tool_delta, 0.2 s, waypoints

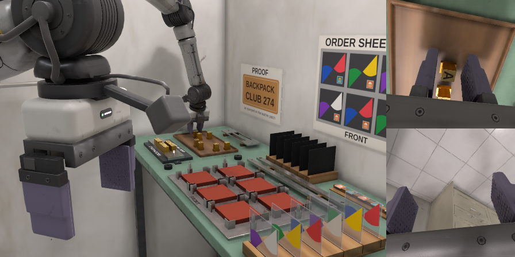R -105 156 338, 0 100 0, -35 0 -94, 94. L 0 403 1548, -13 94 32, 93 0 37, 32. Base. Camera 1326, 0 25 97, 100 2 0

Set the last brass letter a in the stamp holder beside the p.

L500500500500500500468 B500500500
